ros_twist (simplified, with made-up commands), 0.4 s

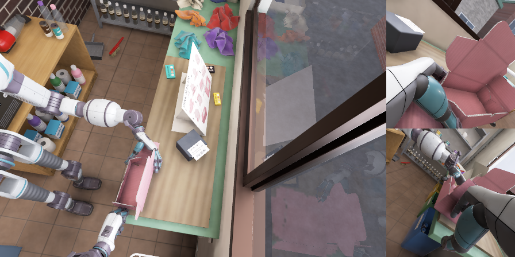R 530 -157 865, 22 25 -94, 6 96 27, 33, tips 21 22 153, 21 96 155, 8 54 93. L 552 98 862, -9 -93 -37, -100 9 1, 119, tips 19 19 149, 29 -134 152, 6 -129 155. Base. Camera 734 -185 1949, 3 44 -90, 98 14 11

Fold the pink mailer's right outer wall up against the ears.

right_twist: {linear: {x: 0.000, y: 0.000, z: 0.000}, angular: {x: 0.00, y: 0.00, z: 0.00}}
right_gripper: {position: 0.037}
right_thumb: {thumb_x: 0.000, thumb_y: 0.000, thumb_z: 0.000}
right_index: {index_x: 0.000, index_y: -0.003, index_z: 0.000}
right_middle: {middle_x: 0.000, middle_y: 0.000, middle_z: 0.000}
left_twist: {linear: {x: 0.000, y: 0.000, z: 0.000}, angular: {x: 0.00, y: 0.00, z: 0.00}}
left_gripper: {position: 0.119}
left_thumb: {thumb_x: 0.001, thumb_y: 0.007, thumb_z: -0.007}
left_index: {index_x: 0.002, index_y: -0.013, index_z: -0.009}
left_middle: {middle_x: 0.000, middle_y: -0.005, middle_z: -0.002}
cmd_vel: {linear: {x: 0.000, y: 0.000}, angular: {z: 0.000}}
